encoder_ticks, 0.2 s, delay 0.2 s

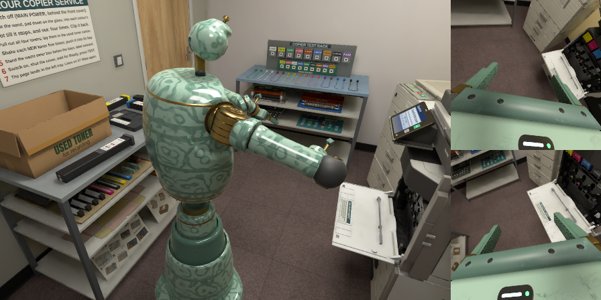R joints 76 55 -102 110 24 -35 -102, 545 -184 949, 70 40 -59, 50 -87 1, 110. L joints 66 57 -85 119 37 -76 -67, 540 260 978, 78 4 -63, 16 -98 14, 110. Torso joints 377. Base. Camera -289 -938 1629, 37 78 -50, 91 -42 0
2913,2676,891,3298,2317,1651,882,110,2803,2701,1082,3397,2470,1178,1288,110,377,0,0,2048

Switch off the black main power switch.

2914,2676,891,3299,2319,1648,882,110,2798,2731,1032,3354,2341,1378,1108,110,377,0,0,2048
